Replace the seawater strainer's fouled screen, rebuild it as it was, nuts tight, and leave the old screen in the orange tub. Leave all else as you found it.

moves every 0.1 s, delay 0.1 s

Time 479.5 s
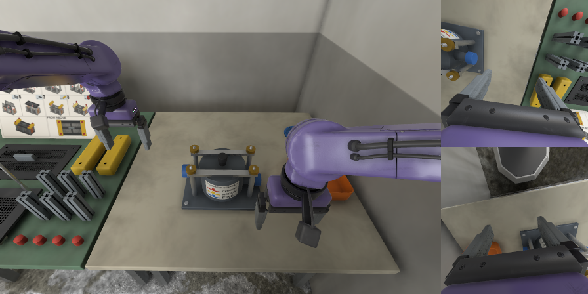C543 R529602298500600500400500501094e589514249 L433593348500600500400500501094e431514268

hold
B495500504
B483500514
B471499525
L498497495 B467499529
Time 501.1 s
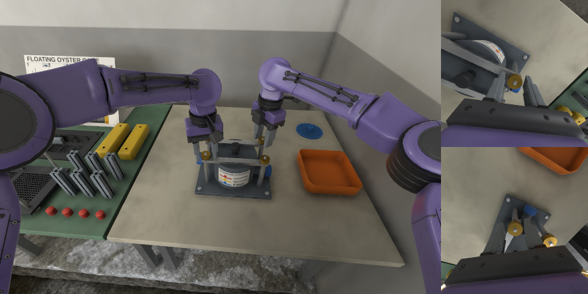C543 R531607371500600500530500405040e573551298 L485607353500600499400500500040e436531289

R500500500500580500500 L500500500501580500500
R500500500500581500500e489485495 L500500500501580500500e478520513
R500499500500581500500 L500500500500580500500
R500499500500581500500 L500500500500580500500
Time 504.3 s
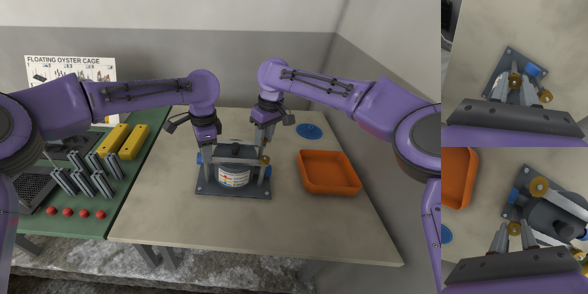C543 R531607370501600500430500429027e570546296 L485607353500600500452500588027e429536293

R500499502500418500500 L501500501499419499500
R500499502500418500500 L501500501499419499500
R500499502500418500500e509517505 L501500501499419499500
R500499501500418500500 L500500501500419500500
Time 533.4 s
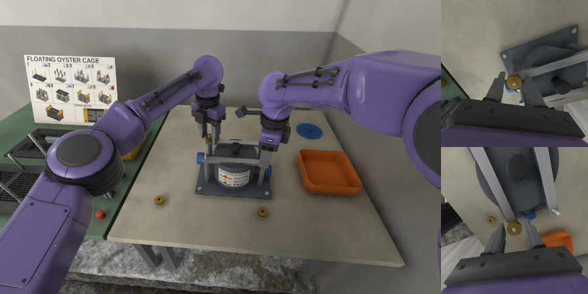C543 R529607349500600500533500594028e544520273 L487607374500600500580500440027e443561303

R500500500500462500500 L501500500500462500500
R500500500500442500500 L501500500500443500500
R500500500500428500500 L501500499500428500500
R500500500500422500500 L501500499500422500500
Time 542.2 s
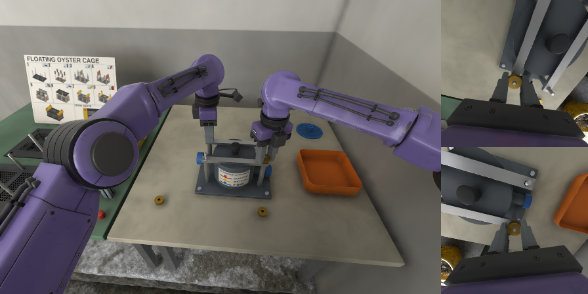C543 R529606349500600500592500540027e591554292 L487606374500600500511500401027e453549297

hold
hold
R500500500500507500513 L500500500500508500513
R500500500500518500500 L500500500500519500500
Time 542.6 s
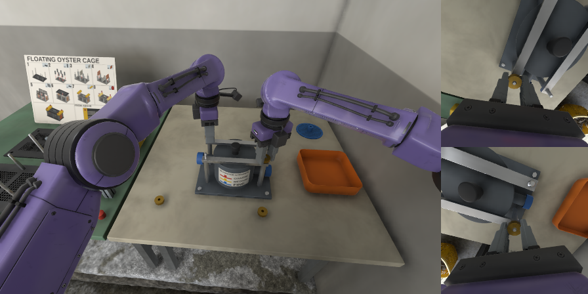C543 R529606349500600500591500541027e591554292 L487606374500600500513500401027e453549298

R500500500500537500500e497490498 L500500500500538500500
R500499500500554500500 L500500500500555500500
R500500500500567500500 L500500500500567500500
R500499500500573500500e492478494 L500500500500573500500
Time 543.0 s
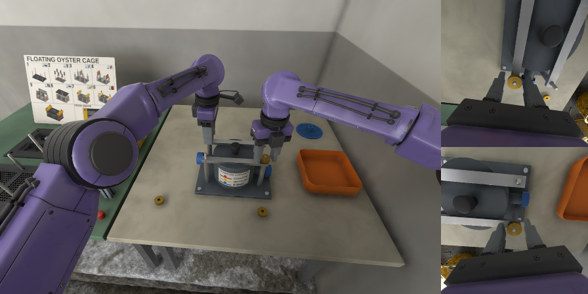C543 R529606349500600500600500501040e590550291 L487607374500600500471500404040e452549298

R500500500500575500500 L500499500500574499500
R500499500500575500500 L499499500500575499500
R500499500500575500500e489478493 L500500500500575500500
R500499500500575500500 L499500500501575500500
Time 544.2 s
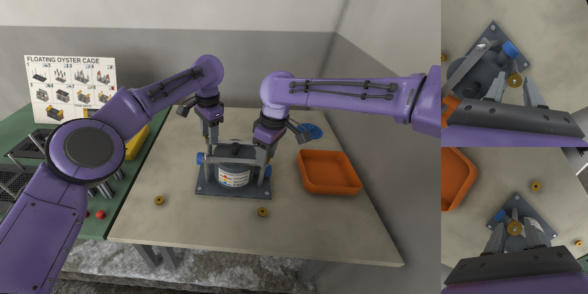C543 R529607349500600500421500439040e574528283 L487607374500600500464500593040e445554301

R500499500500575500500 L500500500500575500500
R501499500500575500500 L499500500501575500500
R500500500500575500500 L500500500501575500500
R500500500501575500500e470487489 L500500500501575500500
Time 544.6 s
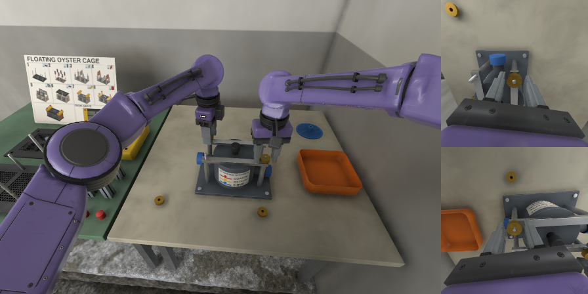C543 R529607349500600500401500517040e565523279 L487607374500600500545500589040e444556302

R500500500501575500500 L500500500500575500500
R500500500501571500500 L500499500500571500500
R500500500500551500500 L500500500500552500500
R500499500500528500460 L500500500500529500460
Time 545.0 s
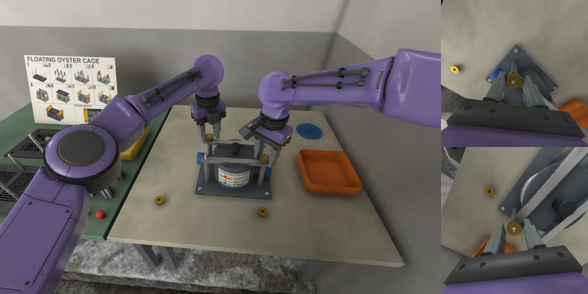C543 R529607349500600500445500583040e555520276 L487607374500600500596500529040e443558303

R500499500500504500500 L499500500500504500500
R500499500500485500500 L500499500500486500500e499501500
R500499500500464500500 L501499500500464500500
R500499500500445501500 L501499500500445500500
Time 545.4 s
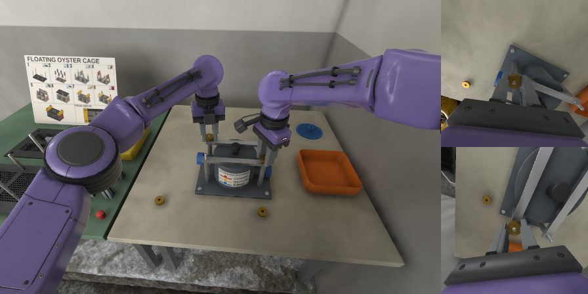C543 R529607349501600500450500586027e556520276 L487607374500600500597500522027e443558303

R500499500500432501500e532509509 L501498500500432500500
R500498500500427501500 L501498500500426500500
R500498500500425500500 L501498500500425500500
R500498500500425500500e533516512 L501497500500424500500
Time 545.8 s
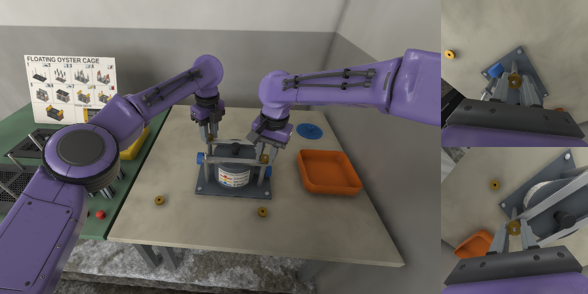C543 R529606349500600500405500532027e565523279 L487607374500600500559500580027e444556302

R500497500500425500500 L501497500500424500500
R500497500500425500500 L501497500500424500500e505495498
R500497500500425500500 L501497500500423500500
R500496500500425500500 L501496500500423500500
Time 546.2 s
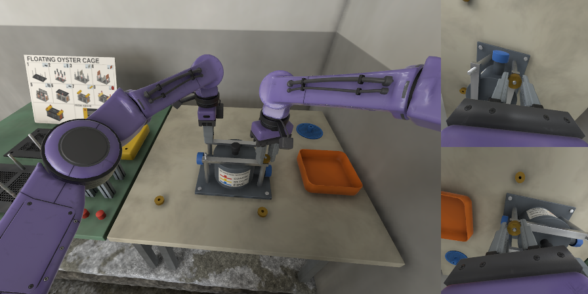C543 R529606349500600501413501451027e575528282 L487606374500600500481500598027e445553301

R500496500500425500500e523522511 L501496500500423500500
R500496500500425500500e522523511 L501496500500424500500
R500496500500425500500e520524511 L501496501500424500500
R500496500500425500500e517523510 L501496501501424500500
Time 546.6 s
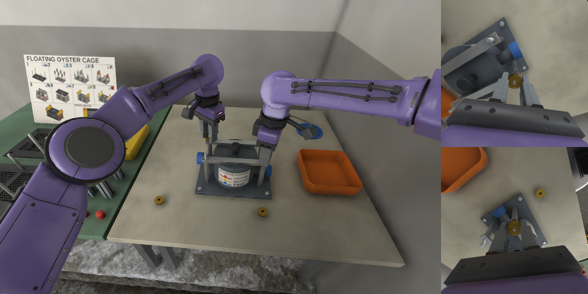C543 R529606349500600500477500403027e583536286 L487606374500600499415500552027e447552300

R500496500500425500500e515523510 L501496501501423500500
R500496500500425500500e513523509 L501496501501423500500
R500496500500426500500e511523509 L501496501501423500500
R500500500500425500500e510524509 L501496501501424500500
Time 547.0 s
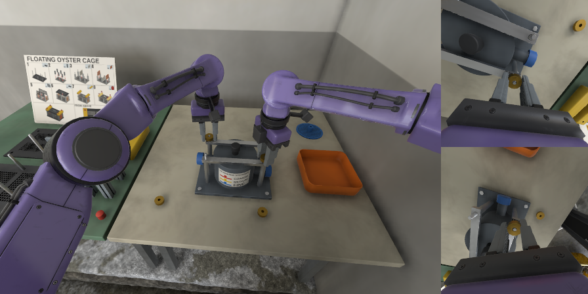C543 R529605349500600500557500418027e587543289 L487607374500600499404500472027e449550299

R500501500500425500500 L501496501500424500500
R500501500500425500500 L501499500500424500500
R500501500500425500500e507524507 L501499500500425500500
R500500500500429500500 L501499500500429500500
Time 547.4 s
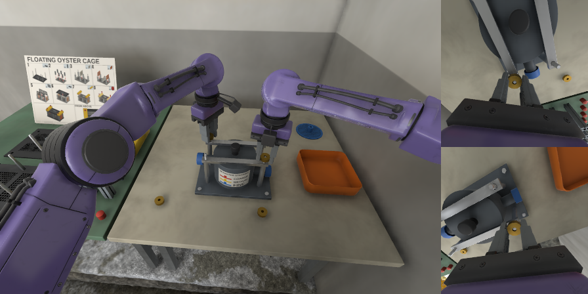C543 R529606349500600500599500486027e590550291 L487606374500600500457500410027e452549298

R500500500500448500500 L500500500500448500500
L500500500500470500500
R500500500
hold
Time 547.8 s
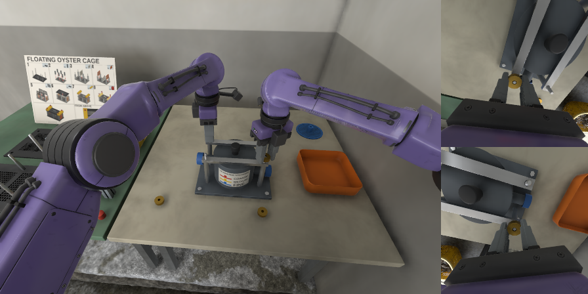C543 R529605349500600500592500540027e591554292 L487606374500600500511500401027e453548297

hold
hold
R500494500 L500494500
R500488500 L500488500
R499475499500505500500 L499481499500502500500
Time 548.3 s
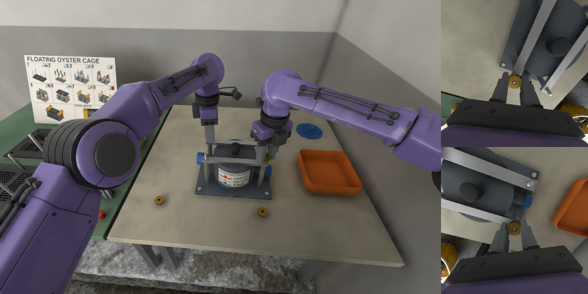C543 R529605349500600500591500541027e591554292 L487605374500600500512500401027e453548297

R498466498501512500500e495483495 L495478497500504500500
R495467493500518500500 L484484491500511500500
R491477486500524500500 L471495483500520500500e467464487
R485498478500536500500 L459509475500532500500e452457483
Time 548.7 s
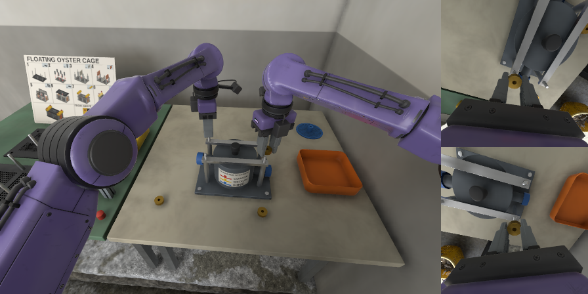C543 R528596348500600500596500529027e589548290 L484599373500600500506500400027e449542295

R480518472500548500500 L451519470500543499500
R479535469500560500500 L448526467500551499500
R480545470499567500500e496488495 L447530466500557500500
R481550471499571500500e492489497 L448533466499560500500
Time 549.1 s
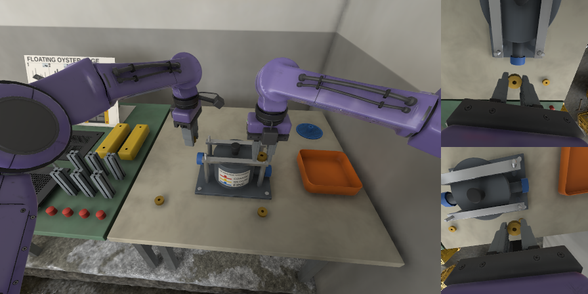C543 R522601340500600501597500476027e589543288 L469605364501600500461501408027e431531289

R483552473500573500500e488489499 L449534467499562500500
R483553475500572500500e483488500 L449536468499562500500e435511488
R484554476500570500500e479488502 L449537469500562500500e436517487
R486552479500561501500e477492504 L451538469500558500500e439522486
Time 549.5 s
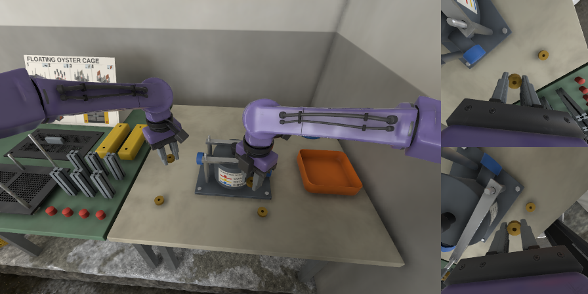C543 R517618331500600500551500414027e583539288 L452616353501600500412501453027e410533285

R489548483500551500500e477495506 L454538471500553501500e445525486
R493541488500536500500 L460537475500545501500
R496534493500523500500 L467535479500536501500
R499525497500512500500 L478532486500525500500
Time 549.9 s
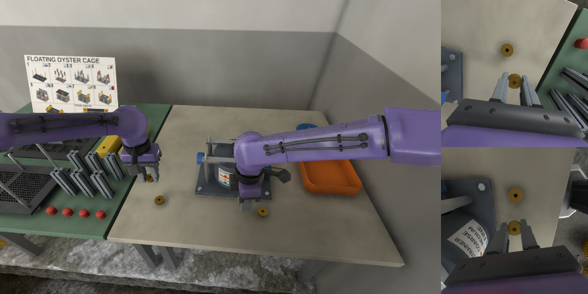C543 R513633326501600500499500400027e577539290 L438629345500600500400500509027e394541280

R500517499 L487529491500516500500
L494523496
L497516498
L499509499
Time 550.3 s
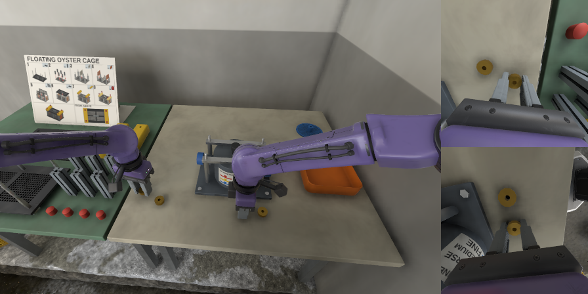C543 R513639326500600500492500400027e575540291 L433638342500600500404500527027e390545280

hold
hold
hold
R500500500500500500519 L500501500499500500519
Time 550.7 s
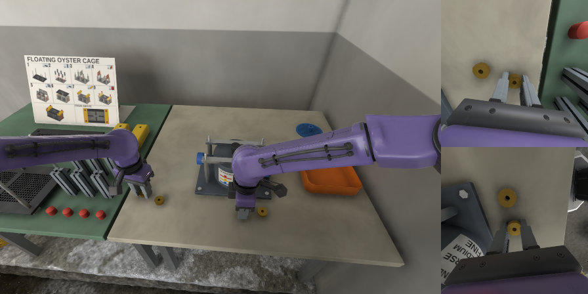C543 R513639326500600500492500400027e575540292 L433639342500600500404500527027e390545281

hold
hold
R500500500
R500497500 L501497500
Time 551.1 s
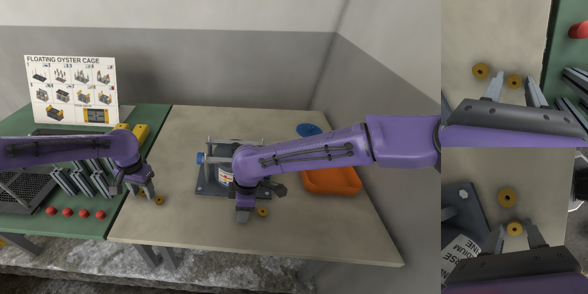C543 R513639326500600500492500400046e575540291 L433639342500600499404501527046e391545281

R500492500 L500492500
R500480500500500500484 L501483500500501500484
R500466500 L503471500500504500500e498492492
R502451501 L512461501501509500500e501489493
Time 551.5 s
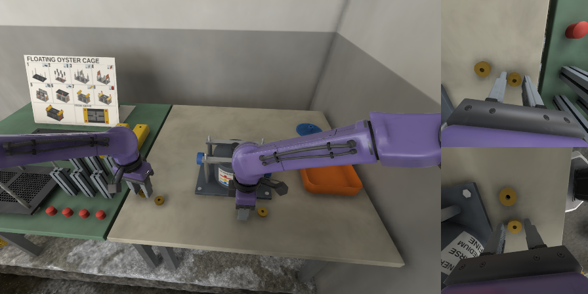C543 R513634326500600500492500400030e576537289 L433635342500600499404501529030e391544279

R505440503e514481480 L524453503501516500500e508487497
R510433509e516481479 L536451505500523500500e517485504
R516433515e516484479 L546453507500529500500e524486510
R524437522e516488482 L552456508500533500500e528489514
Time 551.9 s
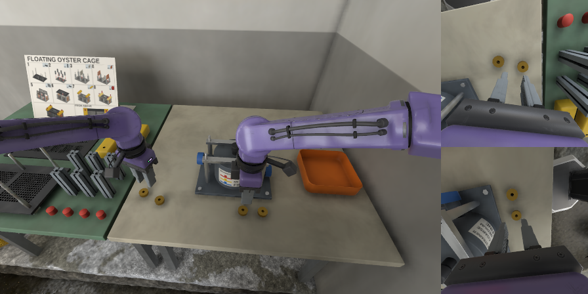C543 R516614328500600500492500400030e581531283 L443620343500600500413500548030e394539280

R532445530500500500500 L556460508500536500500e532492517
R540457537 L559463508500537500500e535495519
R547470543 L561466508500538500500e538497520
R552484547 L562469509500539500500e540499520
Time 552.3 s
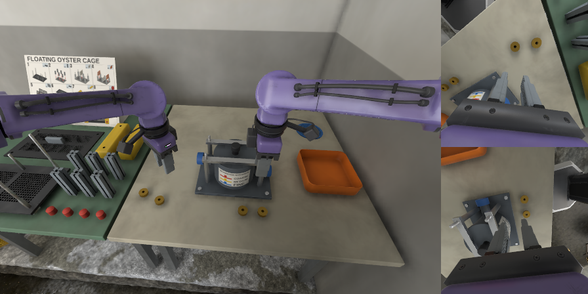C543 R527598339500600500492500400030e586531280 L461607346500600500439500579030e405537286

R554496549 L563471509500539500500e543502521
R554507550 L564474510500537499500
R553515549 L565477509500535499500
R552522548 L564484509500532499500
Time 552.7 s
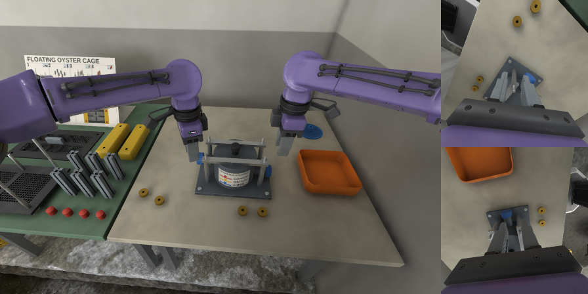C543 R544599355500600500492500400030e588537284 L481599349500600499476501597030e420538292

R550527546 L562492508501528499500
R543528540 L551502507501523499500
R532525530 L535510505501516499500e529516510
R520519519 L518512503500510500500e514513506
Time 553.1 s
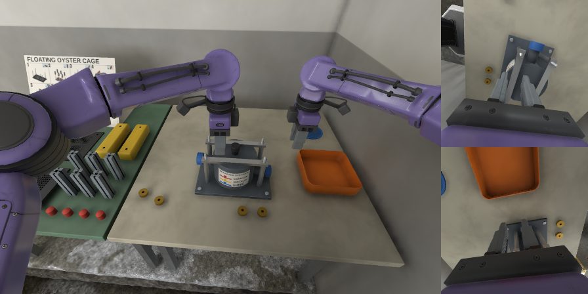C543 R558607368500600500492499400030e587545289 L498598351500600500504500600030e435542296

R509511510 L507509501e505509504
hold
hold
hold
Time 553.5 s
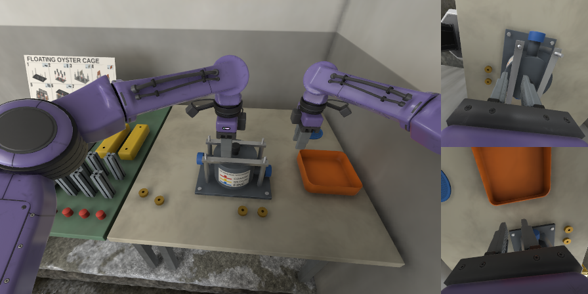C543 R561609370500600500492500400030e587547291 L501600352500600500509500600030e437544298

hold
L499508500
L499516499
L499524499
L499527500
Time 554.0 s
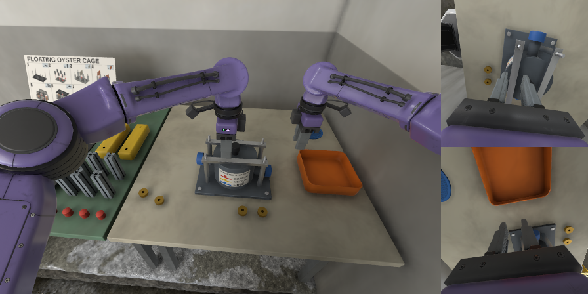C543 R561609370500600500492500400030e587547291 L500603352500600500509500600030e436545298

L499524500
L500517500
L500509499
hold
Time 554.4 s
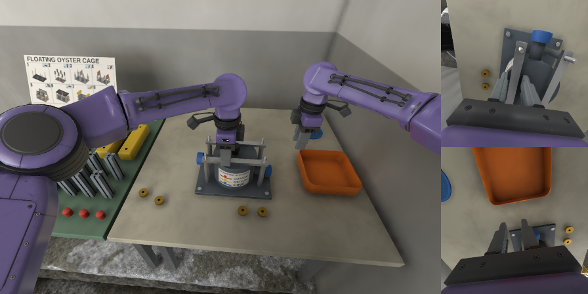C543 R561609370500600500492500400030e587547291 L500610352500600499508501600030e436547299

hold
L500501500
L500500500501500500470
hold
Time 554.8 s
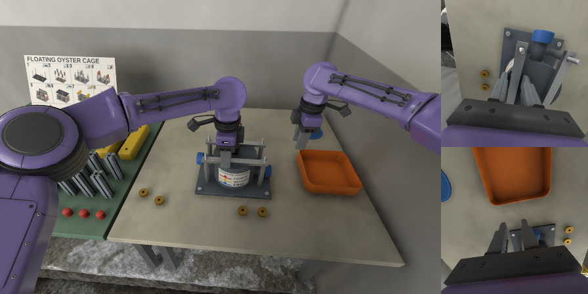C543 R561609370500600500492500400030e587547291 L500611352500600500509500600022e435547299

hold
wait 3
L500499500
L500494500
R500498500 L500487500
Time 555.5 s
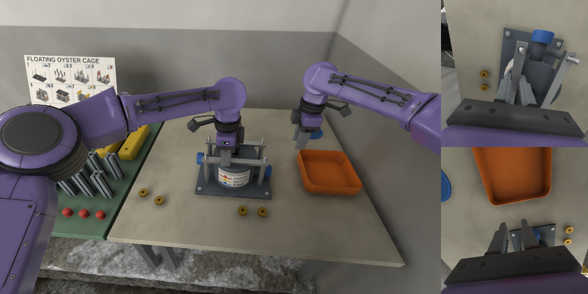C543 R561609370500600500492500400030e587547291 L500611352500600500509500600018e435547299

R498492500 L500479500
R494484500 L500473499
R480476500 L500469498e501492496
R464472500 L501471494e499492496
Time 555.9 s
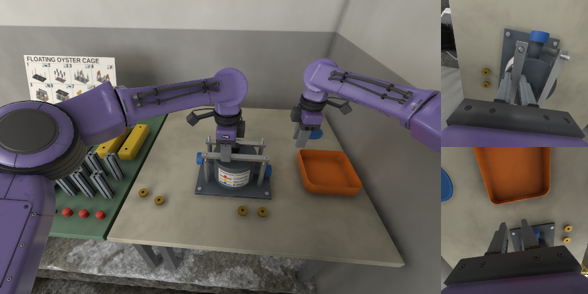C543 R559606370500600500492500400030e586545291 L500603351500600500509500600018e436544298

R449476501 L504484483e494491495
R439482501 L507501470
R433490501e460501512 L511520456
R432495501 L514533447
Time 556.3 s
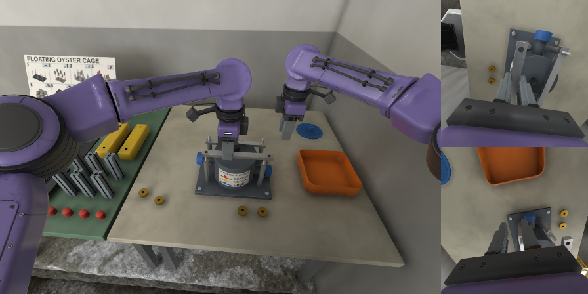C543 R542599371501600500492500400030e575543294 L502602344500600501508499600018e434541296

R432500501 L515542444499500499500
R436503501500500501500 L515547443
R447504501 L514550445e501505503
R461504501 L513551448e505508505
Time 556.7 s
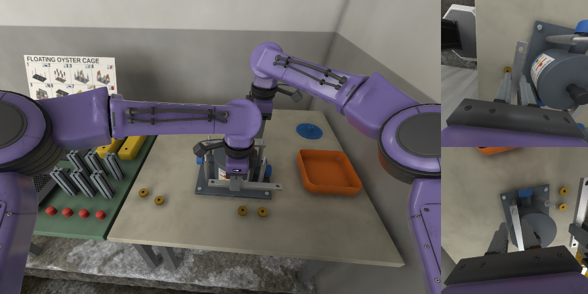C543 R521599371500600500492500400030e560546297 L507616326500600500508500600018e432540295

R478502500 L512549454e509510506
L511546461e512510506
R497500500 L508541471e512511506
L505535482
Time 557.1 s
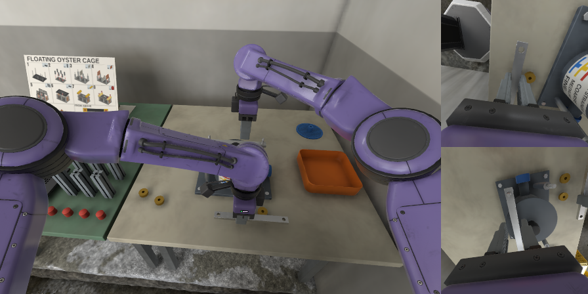C543 R515600371500600500492500400030e556547298 L511632313500600500508500600018e435543297

L502527490
L500518497
L500510499
hold
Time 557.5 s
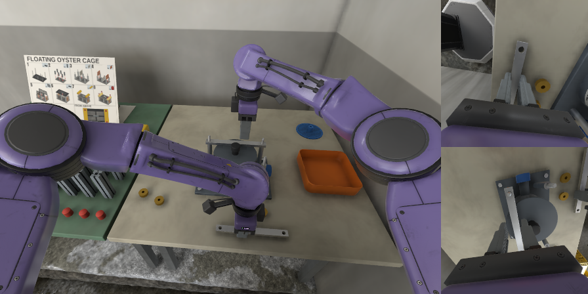C543 R515600371500600500492500400030e556547298 L511639311500600500508500600018e437546299

hold
hold
hold
R501508500 L500501500500500500512
R501516500
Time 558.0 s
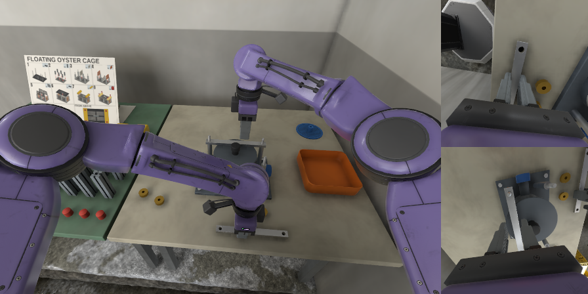C543 R515600372500600500492500400030e556547298 L511640311500600500508500600026e438546299

R501524500
R501526500 L500500500
R500523500
R500517499
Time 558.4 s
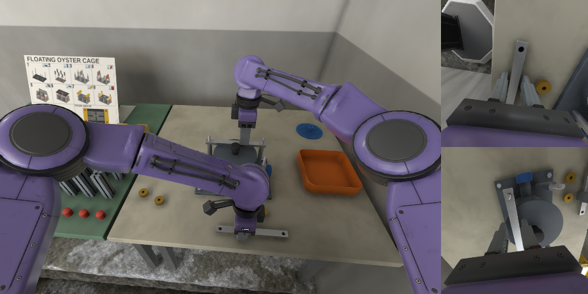C543 R516608372500600500492500400030e557549299 L511640311500600500508500600030e438546299

hold
R500504500500500500470
hold
hold
